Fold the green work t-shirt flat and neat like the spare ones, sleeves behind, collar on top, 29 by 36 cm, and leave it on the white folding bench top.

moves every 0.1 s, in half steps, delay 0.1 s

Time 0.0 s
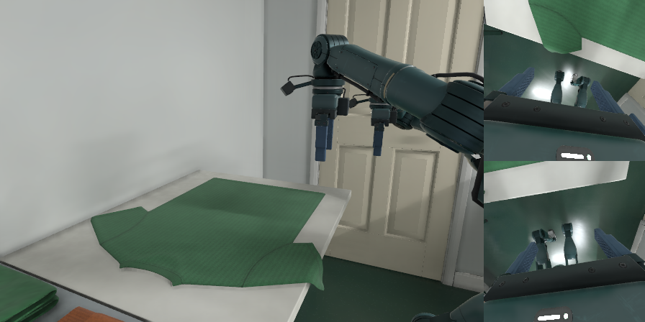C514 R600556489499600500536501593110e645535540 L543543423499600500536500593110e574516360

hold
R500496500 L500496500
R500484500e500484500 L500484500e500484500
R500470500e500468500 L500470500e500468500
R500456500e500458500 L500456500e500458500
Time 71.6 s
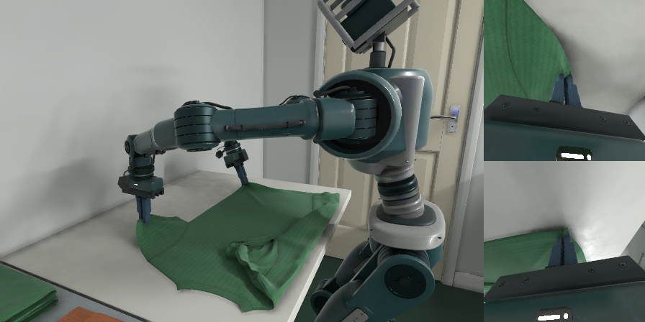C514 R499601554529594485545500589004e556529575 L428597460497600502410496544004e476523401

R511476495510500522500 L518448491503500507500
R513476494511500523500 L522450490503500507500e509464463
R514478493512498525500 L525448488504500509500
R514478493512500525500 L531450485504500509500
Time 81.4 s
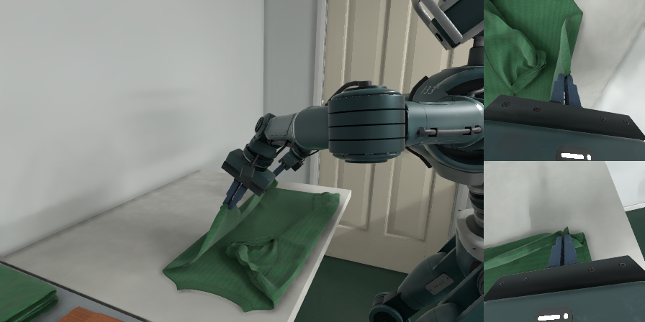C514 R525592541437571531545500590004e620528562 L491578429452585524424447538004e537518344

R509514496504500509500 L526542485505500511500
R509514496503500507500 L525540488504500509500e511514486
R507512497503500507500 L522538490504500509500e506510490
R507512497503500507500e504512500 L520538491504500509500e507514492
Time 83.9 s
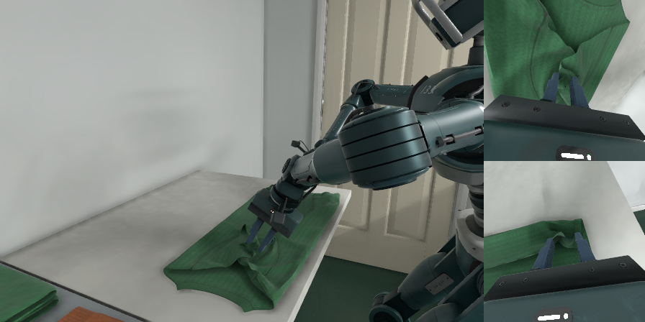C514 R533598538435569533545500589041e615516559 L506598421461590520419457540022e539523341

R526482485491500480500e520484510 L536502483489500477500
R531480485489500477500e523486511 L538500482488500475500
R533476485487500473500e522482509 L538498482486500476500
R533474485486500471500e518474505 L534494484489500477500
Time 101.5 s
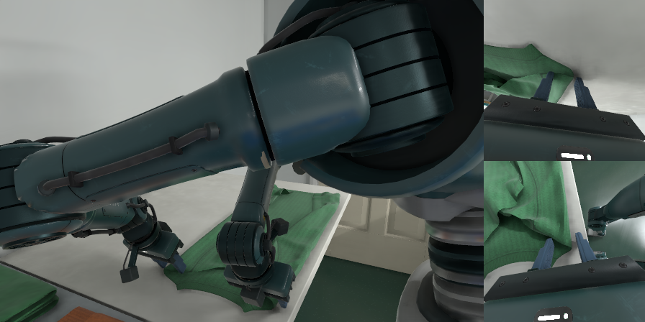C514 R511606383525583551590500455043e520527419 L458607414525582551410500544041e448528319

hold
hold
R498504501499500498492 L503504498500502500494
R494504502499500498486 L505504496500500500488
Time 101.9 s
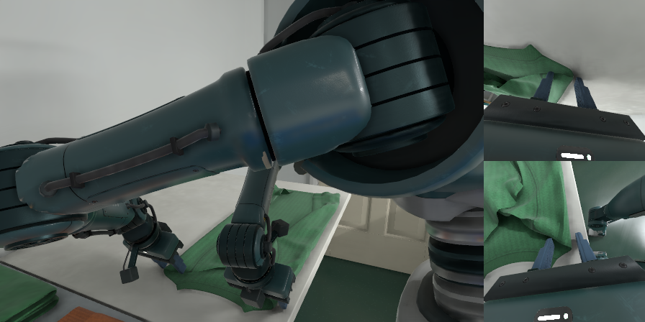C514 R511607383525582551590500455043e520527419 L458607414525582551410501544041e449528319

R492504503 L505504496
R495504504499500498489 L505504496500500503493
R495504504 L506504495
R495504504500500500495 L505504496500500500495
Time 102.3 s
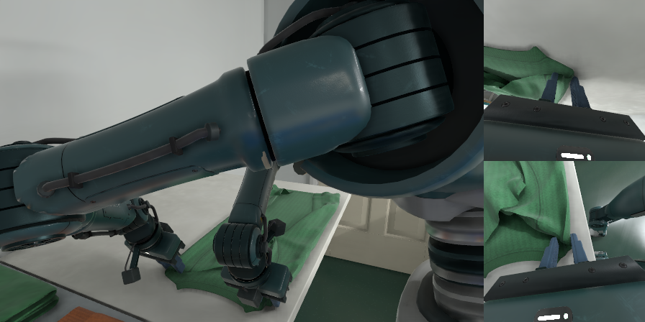C514 R509606384525582551590500455023e519527419 L459606413525582551410500544023e448528318

R494504505 L505504496
R495504504499500498494 L505504496500500500495
R495504504 L505506496
R495504504497500500494 L505504496498500501494
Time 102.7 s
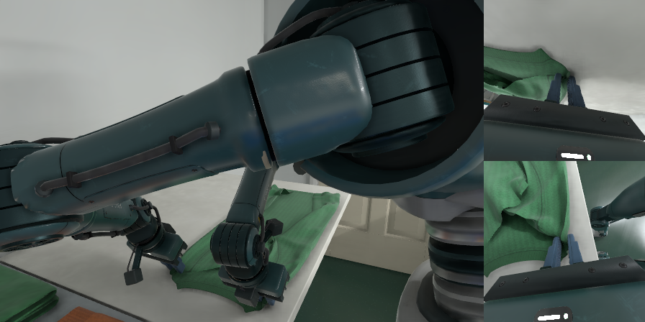C514 R508606385525582551590500456013e519527419 L460606413525582551410500544013e448528317

R495504504498500501494 L505504496498500501494
R497504502 L500506497
L500504497
hold
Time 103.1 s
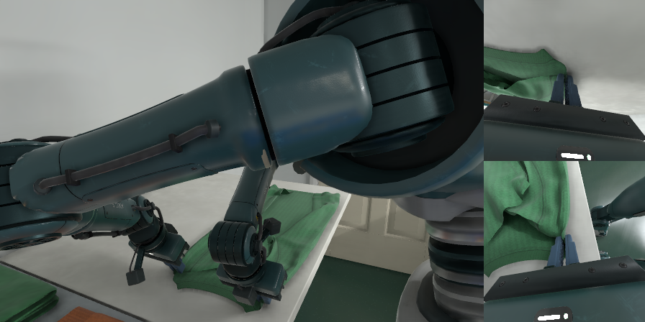C514 R507606385525583551590500456006e519526419 L461606412525582551410500544005e448528317

hold
hold
R501496502 L501496502497500500500
R504486505498500501500 L501488504496500501500
R503478508496500501490 L500478507497500502500
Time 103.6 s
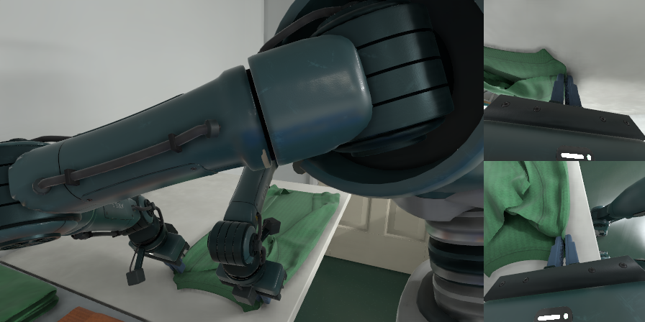C514 R507606385525583550590500456006e519525420 L461606412525583550410500544005e448527318

R506474508494500502500 L503472508495500504500
R506468508494500502500 L503468510494500502500
R507466510494500502500 L504466512494500502500
R508462514494500502500 L505460514492500503500
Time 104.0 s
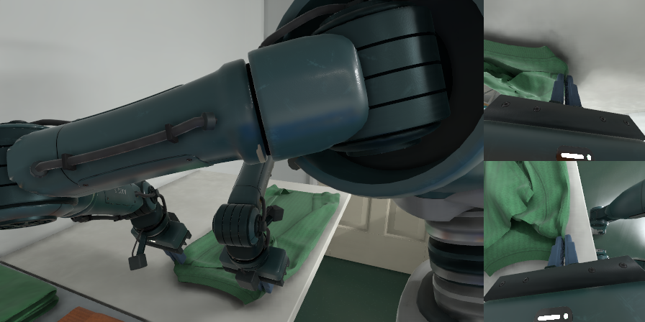C514 R508600387523585547590500456005e520521426 L462600414524585547410500544005e447522320

R507458517492500503500 L509458516492500503500
R509456518492502503500 L509456518492500503500
R510454520492502503500 L508454521492500503500
R511452522492500503500 L511450524491500504500
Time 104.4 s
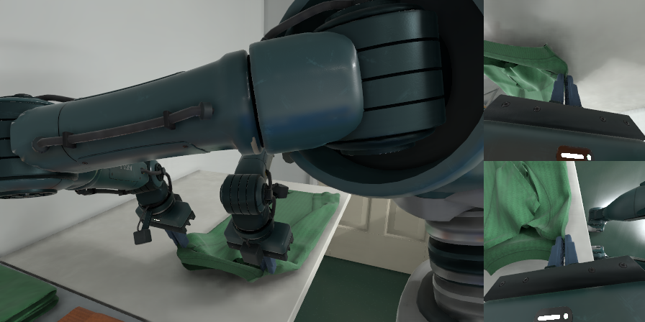C514 R510591390521588542590500455005e522514435 L463591418521588542410500544005e446516325

R511450524491500504500 L512448526491500504500
R512450526491500504500 L513448528491500504500
R513450528491500504500 L513450528491500504500e507460540
R514450529491500504500 L514450529491500504500
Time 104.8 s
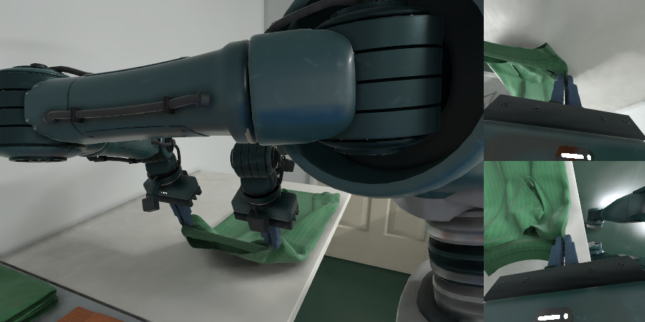C514 R513580396517592536590500456005e528507446 L466580423519591536410501544005e447508333

R517448533491500504500 L514448532489500506500
R517450533490500503500 L518448534489500506500
R517452533490500503500 L516450535491500504500
R518454534491502504500 L517452537491500504500
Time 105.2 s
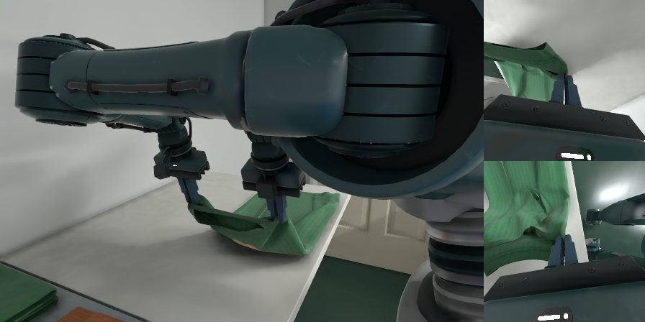C514 R516569403514595529590500456005e537500457 L470569430515594529410500544005e451501342

R517454537491500504500 L517454537489500506500
R517458537491500504500 L517456537490500507500
R517460537491500504500 L516458535492500506500
R518462534491500502500 L516462535491500504500
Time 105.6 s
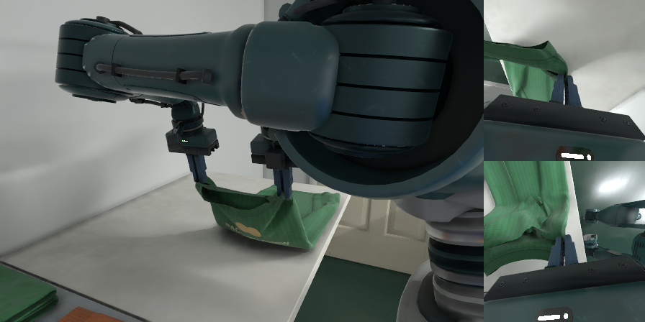C514 R520559410510597522590501456005e550495466 L473559438511597522410500544005e457495353

R515464534492500503500 L516464535491500504500
R515468531492500503500 L515466534492500503500
R515470531492500503500 L515468531494500505500
R514472529492500503500 L514472529494500505500
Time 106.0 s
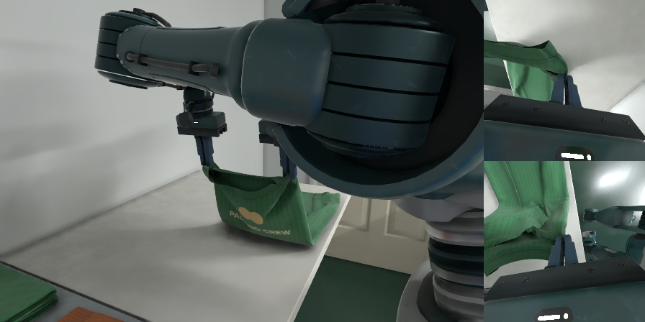C514 R524552417508598516590500456005e562493472 L477552445508598516410501544005e465492363

R513476528492500503500 L513476528494500505500
R512480523494500502500 L511478524494500502500
R511482522496500501500 L511480522494500502500
R509484518496500501500 L509484518497500502500
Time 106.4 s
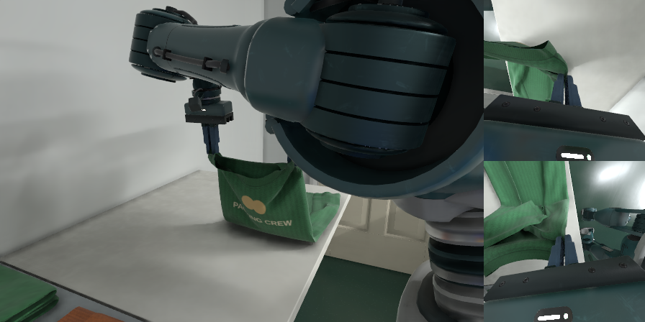C514 R527547423505599511590500456005e572492475 L480547450506599511410500544005e474491370

R506488515497500502500 L507488517497500502500
R504494509 L503492510
hold
hold
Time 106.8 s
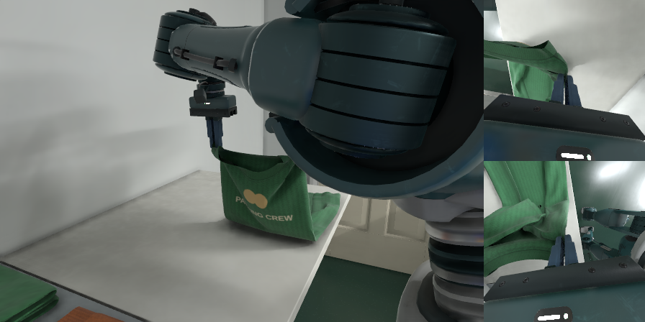C514 R528545426504599509590500456005e576492476 L481545453505599509410500544005e478491373

hold
R500500500
hold
hold
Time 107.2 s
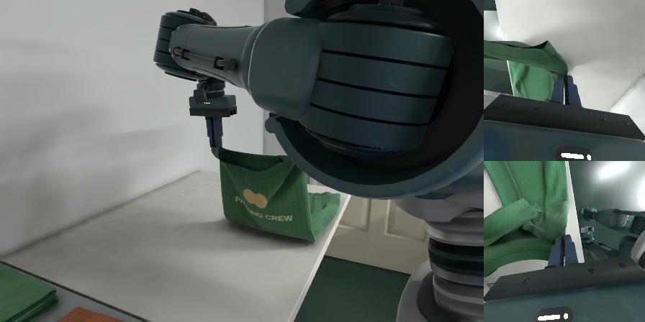C514 R528545426504599509590500456005e576492476 L481545453505599509410500544005e478491373

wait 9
R499500498 L499500498
R498500497 B500499500
R498500497 L499500496 B500498500
R498500494 L498500494 B501496500
R497500492 L495500494 B501496500
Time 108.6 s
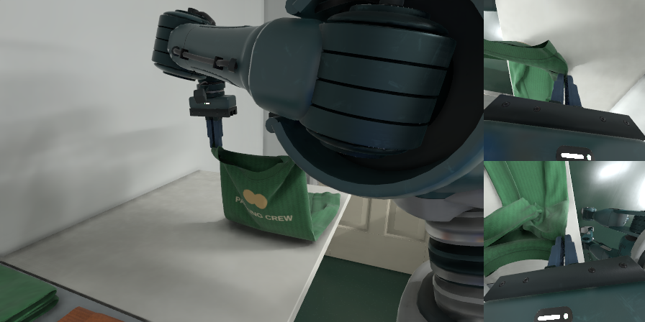C514 R528545426504599509590500456005e576492477 L481545453505599509410500544005e477491373

R496500491 L494500492 B501495500
R494498489 L494500489 B501495500
R494498489 L496498488 B501494500
R493500488 L496500488 B502493500
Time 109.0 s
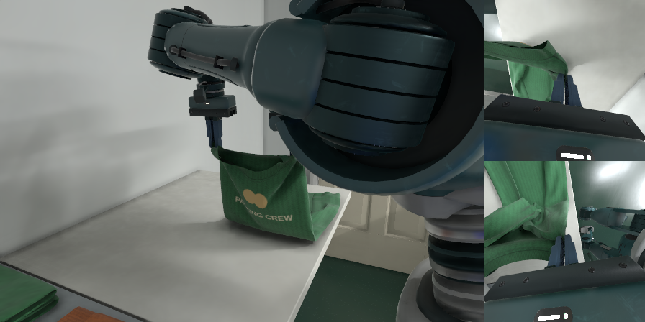C514 R528545425504599509590500456005e574492478 L481545453505599509410500544005e475490373

R494500485 L492500486 B502492500
R493500483 L491500484 B502491500
R493500483 L491500482 B502491500
R491500482 L490500480 B502490500
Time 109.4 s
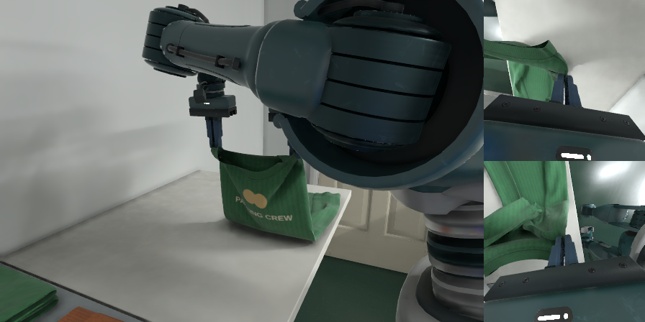C514 R528545426504599509590500456005e571491480 L481545453505599509410500544005e473489373

R490500480 L490500480 B502489500
R489500478 L490500480 B502488500
R491500477 L491500477 B502488500
R488500477 L489500476 B503488499
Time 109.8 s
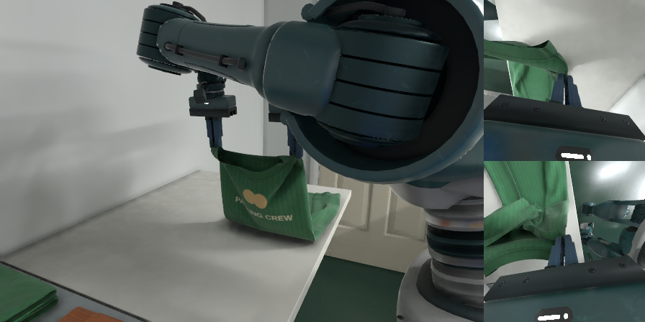C514 R528545425505599509590500456005e568491483 L481545453505599509410500544005e471488373

R488500477 L487498475 B503487499
R487500475 L487500475 B503486500
R488500474 L488500474 B503486500
R489500471 L487500472 B503485500
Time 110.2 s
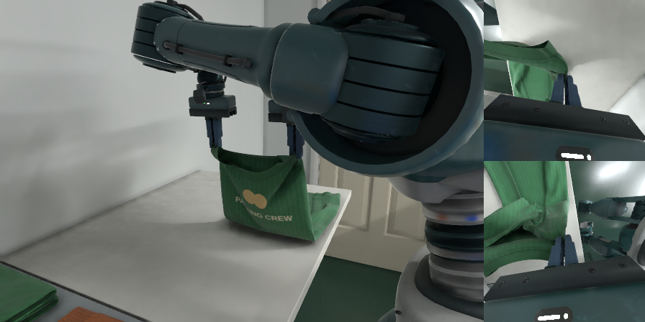C514 R528545425505599509590500456005e564490485 L481545453505599509410500545005e469488373

R487500472e471490481 L486500471 B503485500
R486500471 L487500472 B503484500
R486498471 L487498470 B503484500
R486500471 L486500468 B503484500
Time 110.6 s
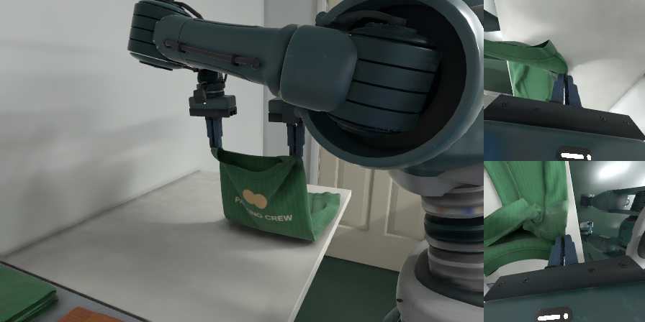C514 R528545425505599509590500456005e561489487 L481545453505599509410500545005e468487373

R485500469 L485500469 B504484500
R483500468 L485500469 B504483500
R485500469 L485500469 B504482500
R485500469 L486500468e487490470 B503483500
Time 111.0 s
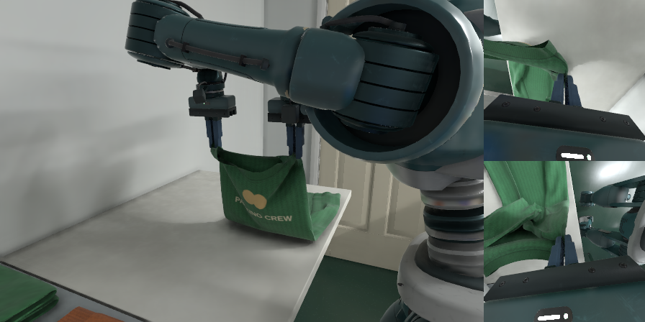C514 R527545425505599509590500456005e557488489 L481545453505599509411500545005e468486373

R485500466 L485498466 B503483499
R485500466 L485498466 B504483499
R485500469 L483500468 B504482500
R485500469 L485502469 B504482500
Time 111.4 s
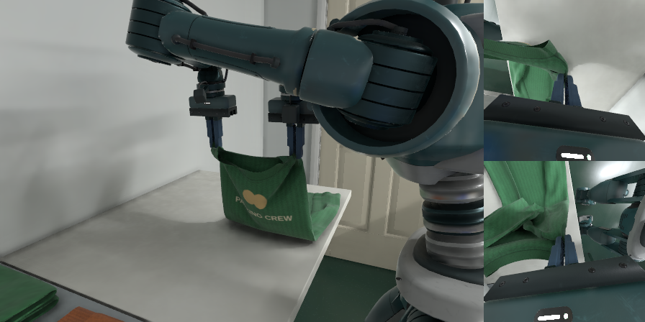C514 R527545425505599509590500456005e554488490 L481545453505599509411500545005e468485373

R486498468 L485500469 B503483500
R485498466 L485498466 B503483500
R483500468 L485500466 B504483500
R485500469 L485500469 B504483500
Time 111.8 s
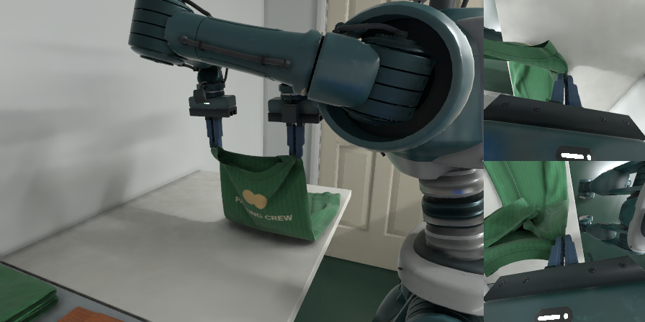C514 R527545425505599509590500456005e553488490 L481545453505599509411500545005e469485373

R484500472 L484500472 B504483500
R485500469 L486500471 B503483500
R487500470 L487500470 B503484500
R486500471 L487500470 B503485500
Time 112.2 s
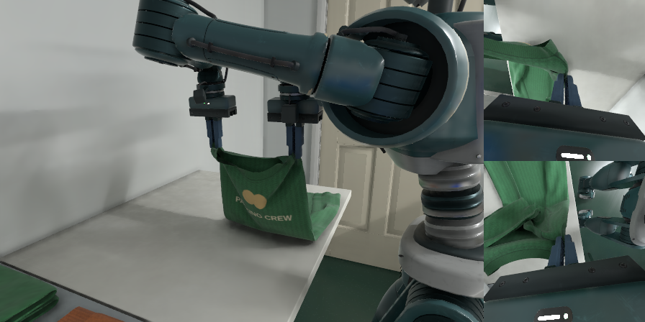C514 R527545425505599509590500456005e551488491 L481545453505599509411500545005e471486373

R486500471 L486498471 B503485500
R486500471 L487500472 B503485499
R488500474 L488500474 B503485499
R488500474 L488500474 B503486500
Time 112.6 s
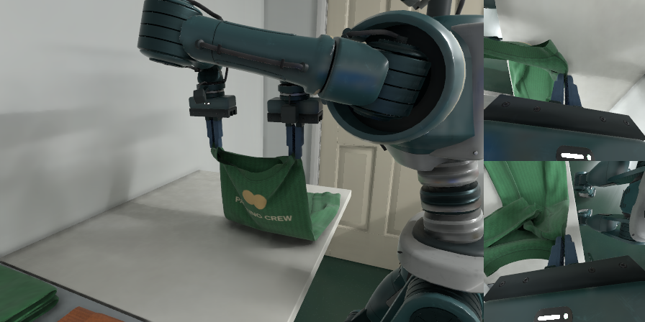C514 R527545425505599509590500456005e551488491 L481545453505599509411500545005e473486373

R486500475 L486500475 B503486500
R488500477 L486500475 B503487500
R489500478 L490500477 B503488500
R489500478 L490498477 B502489500
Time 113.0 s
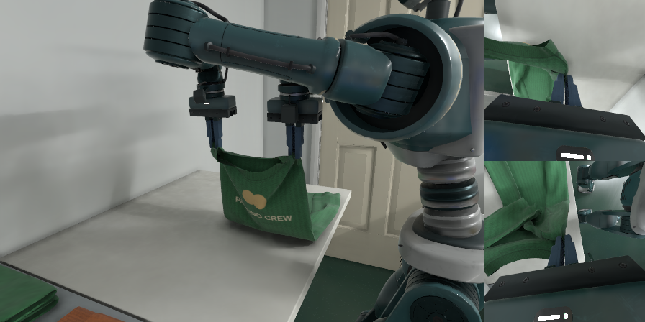C514 R527545425505599509590499456005e551488491 L481545453504599509411500545005e475487373

R489500478 L489500478 B502489500
R493500480 L491500482 B502489500
R492500483500502503500 L492500483 B502490500
R491500484 L492500483 B502491500
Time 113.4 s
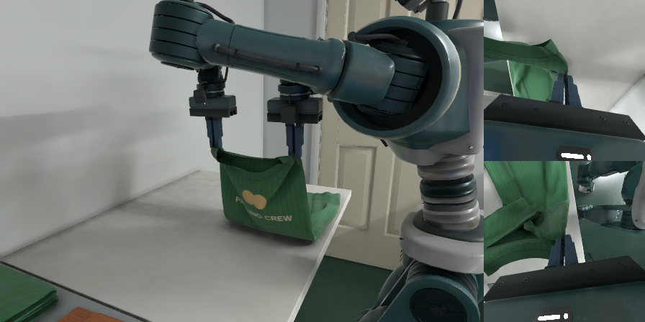C514 R527545425504600509589500455005e552488491 L481545453505599509411500545005e477487373

R492500483500500500500 L492500483 B502492500
R494500485 L492500486 B502493500
R494500489 L494500489 B501493500
R496500491 L496500491e503492490 B501494500
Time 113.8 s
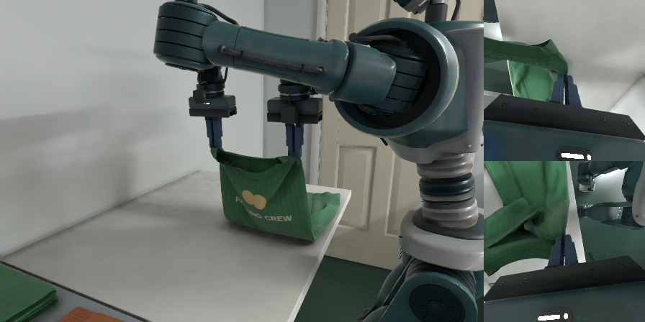C514 R527545425505600509589500455005e552488491 L481545453505599509411500545005e478488373

R496498491 L496498491e503492490 B501495500
R497498492 L497498492 B501496500
R497500492 L497500492 B501497500
B501498500
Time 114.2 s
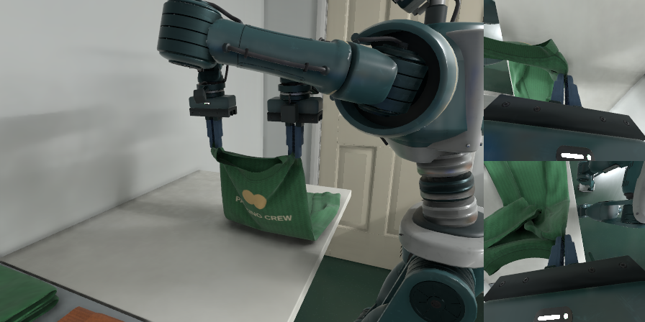C514 R527545425505600509589500455005e552488491 L481545453504599509411500545005e479487373

R499500498 L498500497
R499500498 B500499500
R499500498
hold
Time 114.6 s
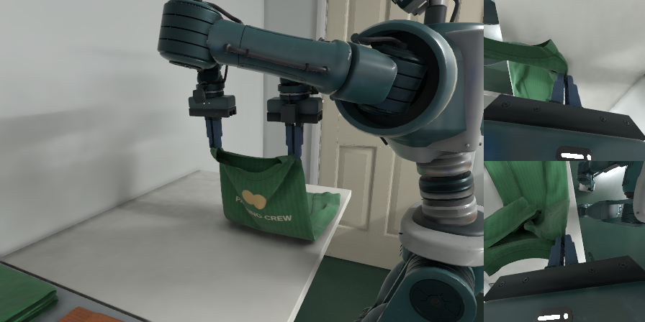C514 R527545425504600509589500455005e552488491 L481545453504599509411500545005e479487373

hold
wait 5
R502494506 L502494506
R507488512498500501500 L507488512498500501500
R510482520497500502500 L510482520497500502500
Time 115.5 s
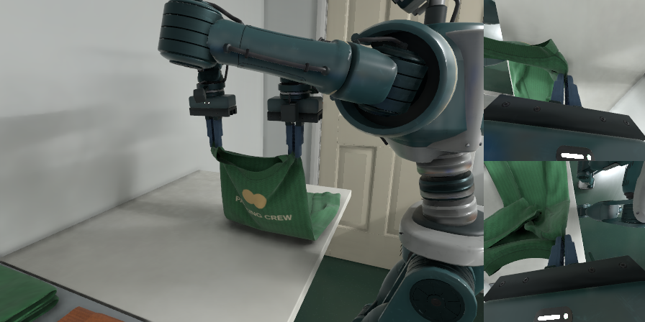C514 R528544426504600508589500455005e553487493 L481544454504600509411500545005e479486374

R512480523496500501500 L512480523497500502500
R513478528496500501500 L513478528496500501500
R514478529496500501500 L514476529494498502500
R517476532496498501500 L517474532495500504500
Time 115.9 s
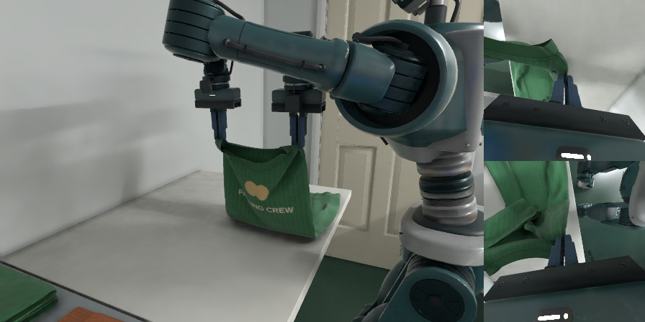C514 R531539432503600505589500455005e556486500 L484539460503600505410500544005e480483382

R519474536494498502500 L518474537495500504500
R520474540495500504500 L520474540492500503500
R522474543492500503500 L521474544492500503500
R523474548492500503500 L522474546494500505500
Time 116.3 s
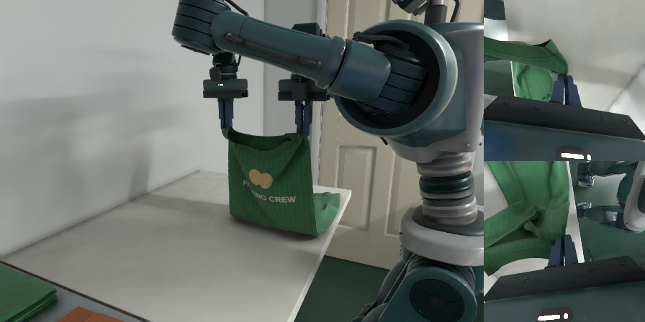C514 R535534440500600500590500456005e562485511 L488533468500600500410500545005e482479393

R523474548492500503500 L523472548494500505500
R524474549492500503500 L524474549491500504500
R527476552491500504500 L525476554491500504500
R525482554490500503500 L525482554491500504500
